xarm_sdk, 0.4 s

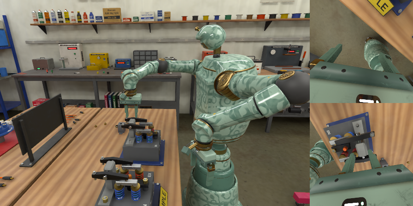R 528 80 238, 0 0 -100, 100 -10 0, 40. L 223 431 136, 0 0 -100, 30 -95 1, 110. Base. Camera 408 1039 661, -1 -94 -35, -100 2 -1
right.set_servo_cartesian([528.3, 79.7, 237.7, 179.8, 0.0, 84.4])
right.set_gripper_position(308)
left.set_servo_cartesian([222.8, 430.7, 135.9, 179.7, 0.0, 17.3])
left.set_gripper_position(850)
base.move(0.0, 0.0, 0.0)

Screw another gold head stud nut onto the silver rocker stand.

right.set_servo_cartesian([528.2, 80.3, 252.8, 179.9, 0.1, 84.4])
left.set_servo_cartesian([222.9, 430.8, 136.0, 179.7, -0.1, 17.3])
